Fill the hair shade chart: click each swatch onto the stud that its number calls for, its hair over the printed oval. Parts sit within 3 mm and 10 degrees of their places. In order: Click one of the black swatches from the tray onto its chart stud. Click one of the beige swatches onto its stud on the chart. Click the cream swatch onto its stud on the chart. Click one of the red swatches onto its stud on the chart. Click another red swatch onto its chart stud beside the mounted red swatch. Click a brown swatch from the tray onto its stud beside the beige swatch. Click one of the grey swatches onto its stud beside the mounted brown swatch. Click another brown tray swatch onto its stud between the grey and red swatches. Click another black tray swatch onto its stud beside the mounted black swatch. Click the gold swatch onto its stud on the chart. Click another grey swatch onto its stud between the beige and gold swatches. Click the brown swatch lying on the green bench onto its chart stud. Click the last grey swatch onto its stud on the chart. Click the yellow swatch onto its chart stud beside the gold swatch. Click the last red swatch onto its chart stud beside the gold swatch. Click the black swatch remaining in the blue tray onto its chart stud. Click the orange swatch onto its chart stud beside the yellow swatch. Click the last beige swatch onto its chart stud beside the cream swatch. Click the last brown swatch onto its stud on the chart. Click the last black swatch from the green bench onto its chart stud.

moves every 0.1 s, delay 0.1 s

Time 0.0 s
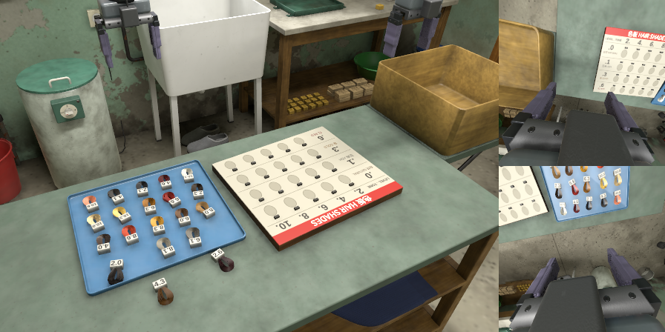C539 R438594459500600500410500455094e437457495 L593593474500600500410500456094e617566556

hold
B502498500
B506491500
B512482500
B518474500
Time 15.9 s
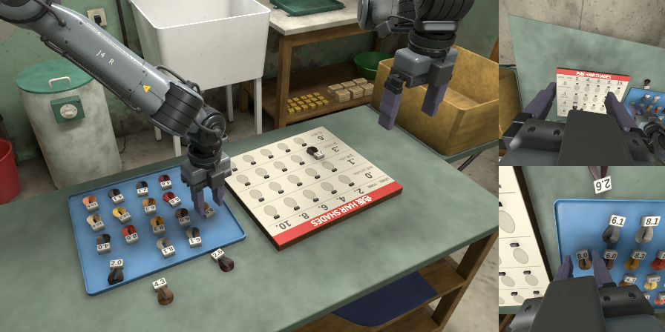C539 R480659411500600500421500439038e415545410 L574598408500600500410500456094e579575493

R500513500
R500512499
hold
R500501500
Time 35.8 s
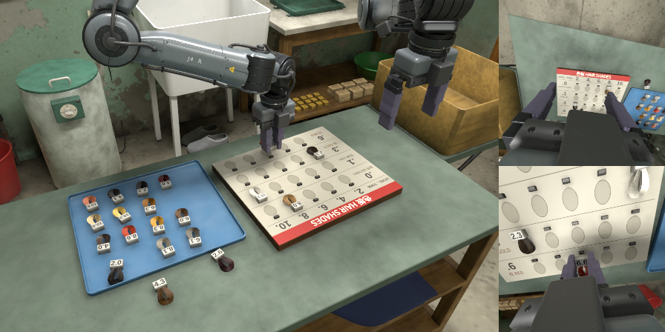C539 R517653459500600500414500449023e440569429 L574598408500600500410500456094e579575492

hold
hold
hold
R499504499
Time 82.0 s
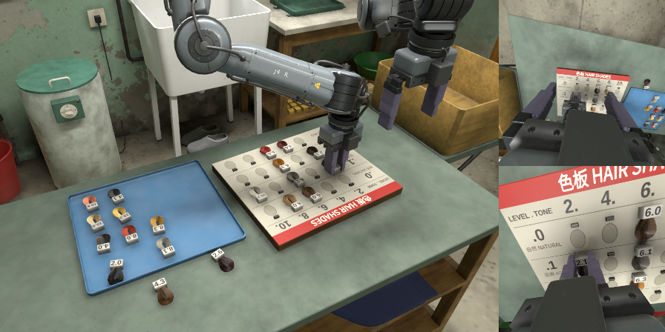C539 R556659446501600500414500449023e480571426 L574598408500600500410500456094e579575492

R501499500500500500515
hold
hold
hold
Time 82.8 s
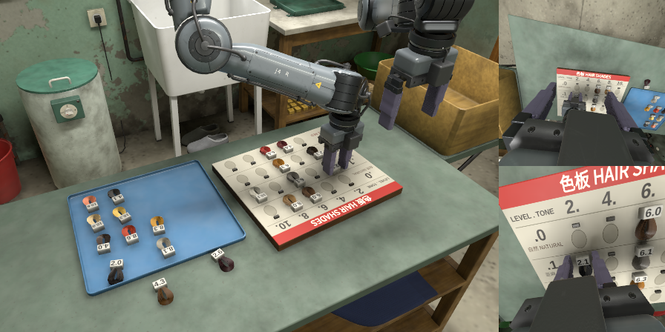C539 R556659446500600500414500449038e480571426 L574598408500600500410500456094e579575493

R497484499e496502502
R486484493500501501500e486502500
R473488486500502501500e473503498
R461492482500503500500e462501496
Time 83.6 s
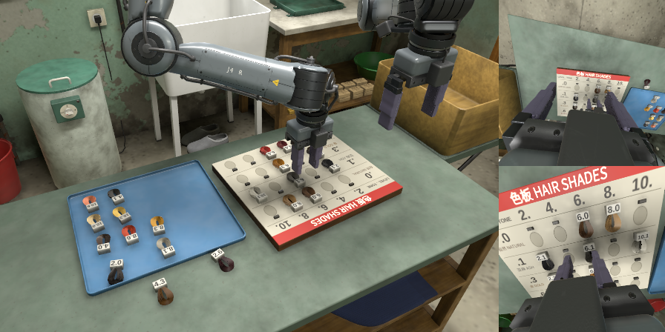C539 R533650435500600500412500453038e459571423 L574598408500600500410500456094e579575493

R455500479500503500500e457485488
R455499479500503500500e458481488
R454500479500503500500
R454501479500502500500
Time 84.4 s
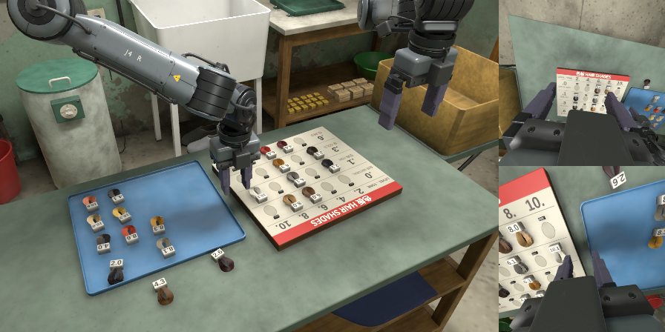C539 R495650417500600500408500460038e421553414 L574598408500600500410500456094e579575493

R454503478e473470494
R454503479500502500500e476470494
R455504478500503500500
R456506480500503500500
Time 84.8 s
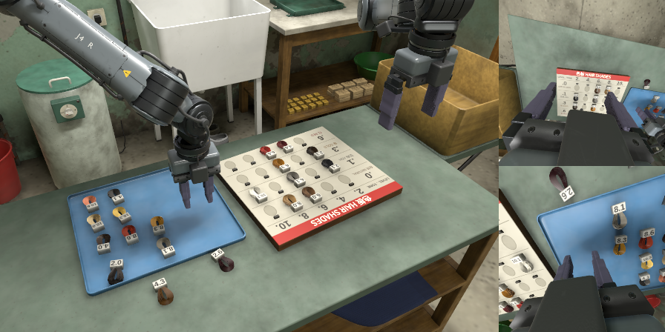C539 R475651408500600500407500463038e409540412 L574598408500600500410500456094e579575493

R460507482500502500500
R467510486500502500500
R476512489
R488512495500501500500
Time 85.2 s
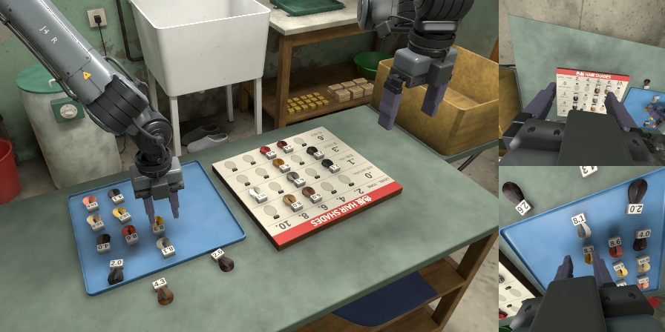C539 R456655399500600500405500467038e403532412 L574598408500600500410500456094e579575493

R496510499
hold
R500502500
hold
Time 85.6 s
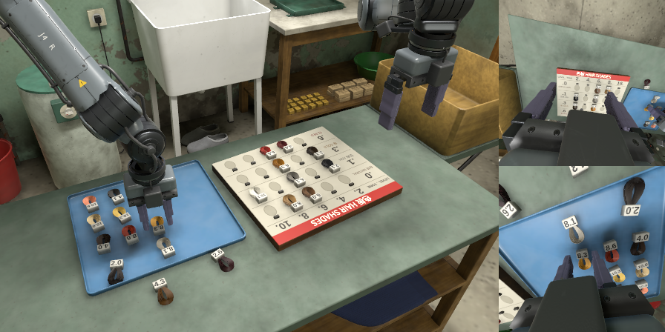C539 R454658398500600500405500468038e403533413 L574598408500600500410500456094e579575493

R501500500
hold
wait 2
R501500500
hold
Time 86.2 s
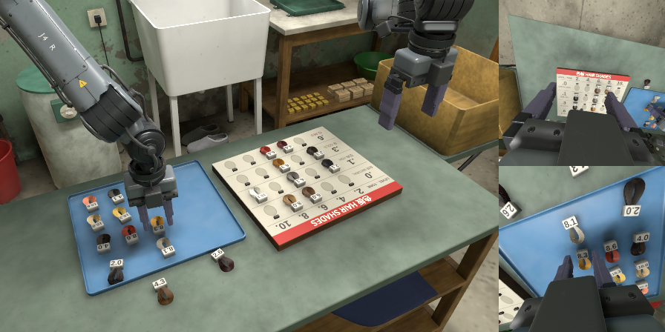C539 R454658398500600500405500468038e403533413 L574598408500600500410500456094e579575493

hold
hold
R499506500
R499512499
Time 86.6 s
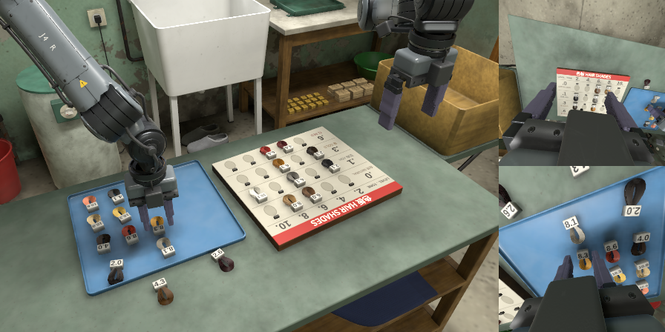C539 R454659398500600500405500468038e403533413 L574598408500600500410500456094e579575493

R500513500
R500511500
R499506500
hold
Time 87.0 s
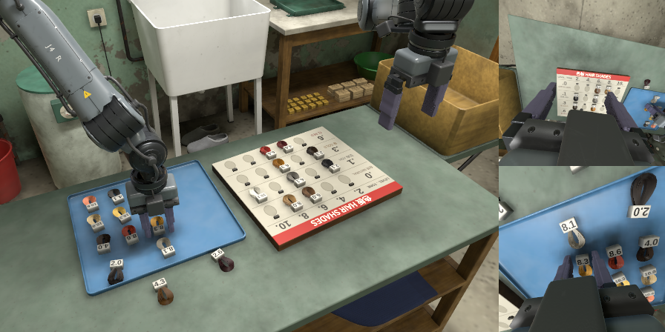C539 R454664398500600500405500468038e405537414 L574598408500600500410500456094e579575493

hold
R500500500500500500462
hold
hold
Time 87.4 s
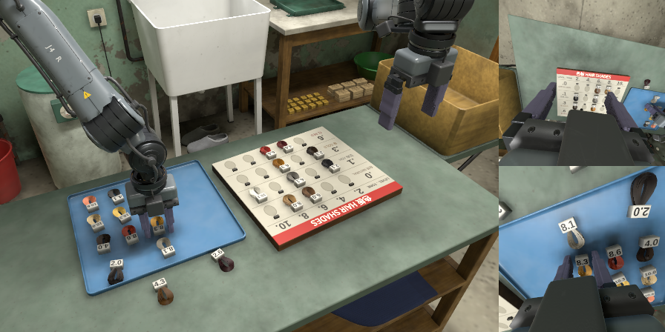C539 R454664398500600500405500468038e405537414 L574598408500600500410500456094e579575493

hold
hold
hold
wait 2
R500492500
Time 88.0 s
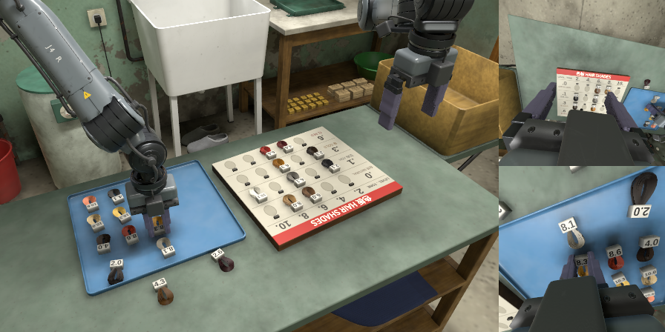C539 R454664398500600500405500468023e405537414 L574598408500600500410500456094e579575493

R502482501
R510476506500499500500
R521474514500497500500
R533478522500496500500
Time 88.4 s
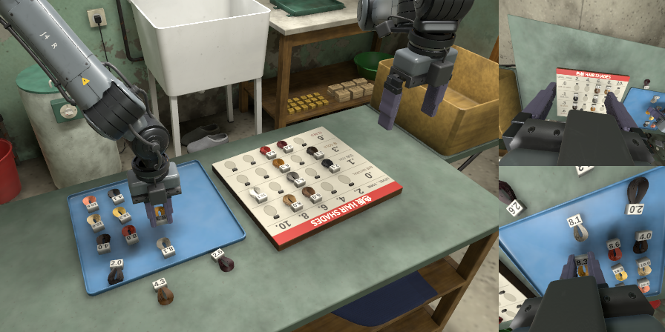C539 R456657399500600500405500467023e403533413 L574598408500600500410500456094e579575493

R541484527500496500500
R545490531500496500500e516522500
R545493531500496501500e521527501
R545495531500496500500e525530504
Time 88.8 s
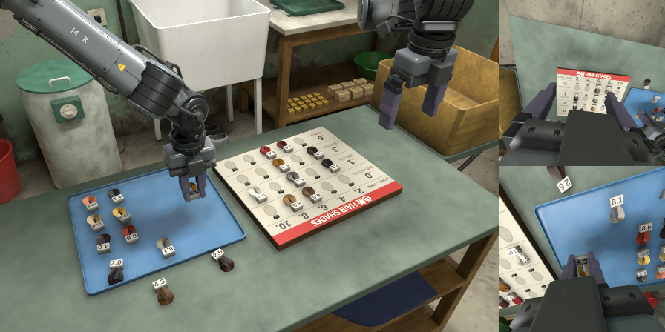C539 R475649412500600500408500461023e406538413 L574599408500600500410500456094e579575493

R546497531500496500500
R546499532500495500500
R546501531500495500500
R543503530500496500500
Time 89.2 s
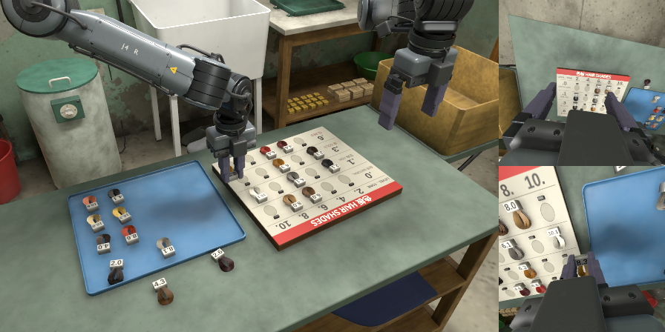C539 R495648426500600500411500454023e419552416 L574598408500600500410500456094e579575492

R540505528501497500500e536526511
R533509523501497500500e532519507
R525511516500497500500
R512512509
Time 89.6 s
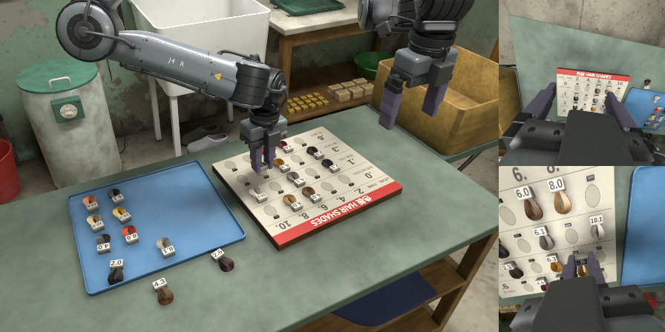C539 R511651437500600500413500450023e434564421 L575598408500600500410500456094e579575492

R503510503
R500506499
hold
hold
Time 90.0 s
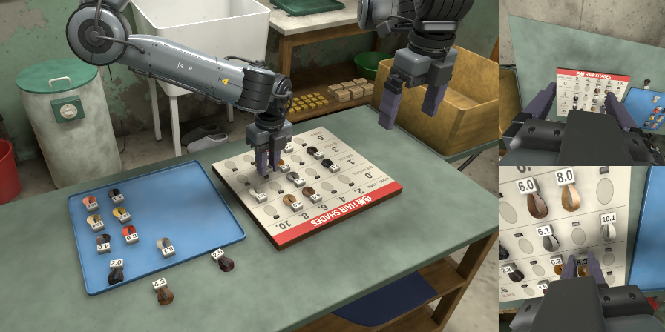C539 R513655439500600500414500449023e437565421 L574598408500600500410500456094e579575493

hold
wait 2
R500503500
R499507500
R500508500
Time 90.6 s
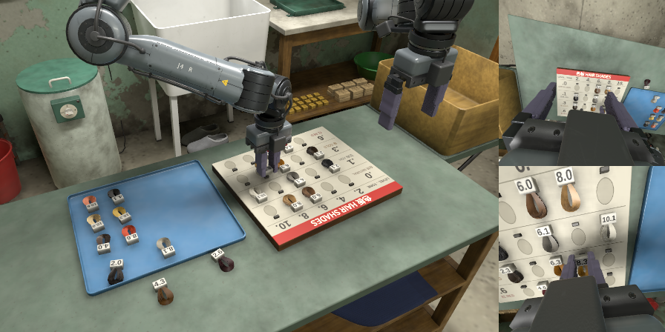C539 R513655439500600500414500449023e437565421 L574598408500600500410500456094e579575493

R499507501
R498508500
R497510500
R495510500
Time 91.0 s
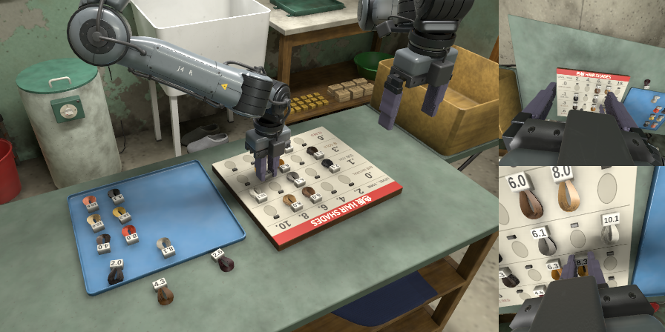C539 R513659439500600500414500449023e438565420 L574598408500600500410500456094e579575493

R494513501
R493515501
hold
R495510501
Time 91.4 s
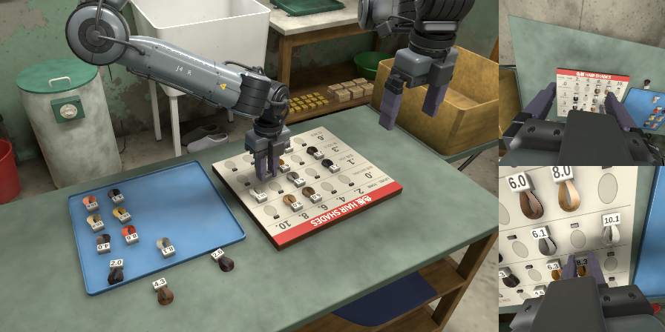C539 R513659439501600500414501449023e437564420 L575598408500600500410500456094e579575493

R498505500
R500502500
R501499500
hold
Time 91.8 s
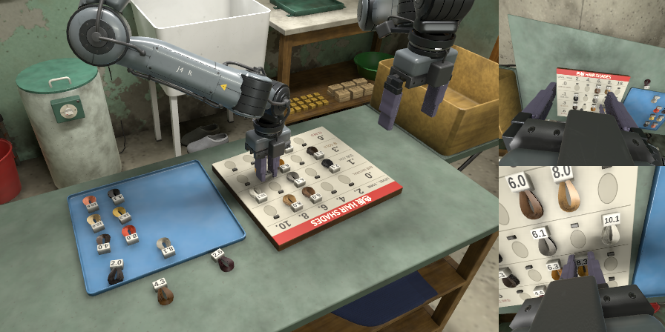C539 R513659439501600500414501449023e438565420 L574599408500600500410500456094e579575493

hold
hold
R501499500500500501515
hold
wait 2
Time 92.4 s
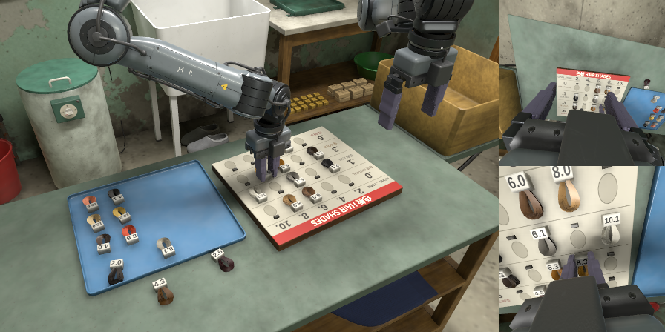C539 R513659439500600500414500449023e438565420 L574598408500600500410500456094e579575492

hold
R499500500
R499499500
R500491500e498498498
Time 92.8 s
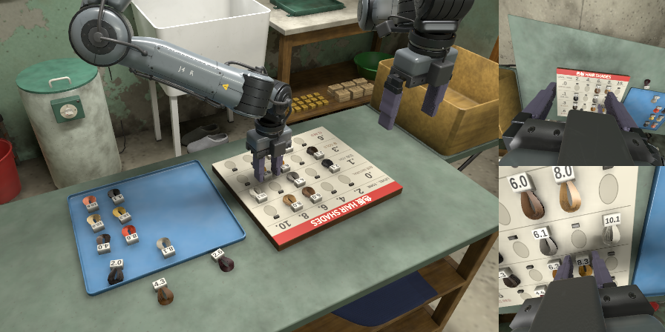C539 R513659439500600500414500449038e438565421 L574598408500600500410500456094e579575493

R498484498e495498499
R490483489
R480486480500500500500
R472490471
